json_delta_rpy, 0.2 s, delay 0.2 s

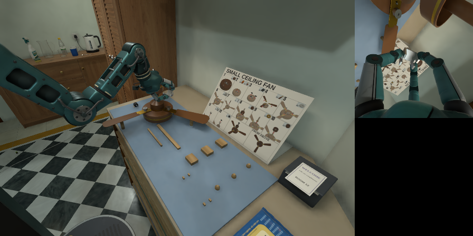R 622 123 223, 79 19 -58, 54 21 81, 31, tips 0 -36 153, 15 9 158, -15 9 157. Base. Camera 278 -506 566, 43 69 -58, 84 -54 -2

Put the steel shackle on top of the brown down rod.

{"arm": {"position": {"x": 12.4, "y": 5.4, "z": 15.2}, "rotation": {"roll": 7.1, "pitch": 5.5, "yaw": -14.9}, "grip": 0.11}}
